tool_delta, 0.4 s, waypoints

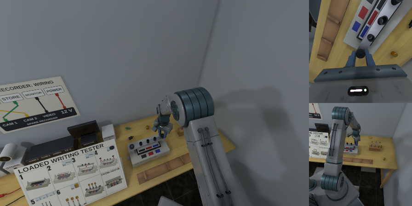R 53 692 516, 0 100 -1, -85 0 53, 28. Base. Camera 1571, 0 63 78, 100 0 0

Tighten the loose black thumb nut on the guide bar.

R499500504500501599472 B500500500
